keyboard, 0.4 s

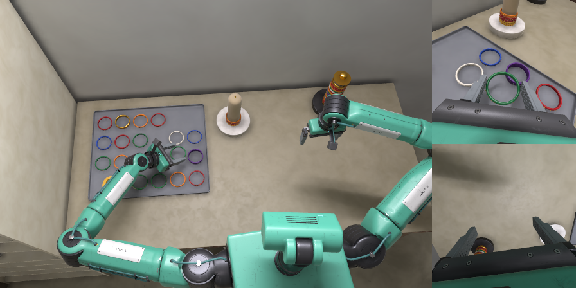R 358 1210 566, 0 100 0, -99 0 -15, 110. L -162 1460 621, 68 58 46, 56 0 -83, 66. Base. Camera 2281, 0 91 41, 100 0 0

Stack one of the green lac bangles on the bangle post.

L> d38 r77 w28 e4 x10
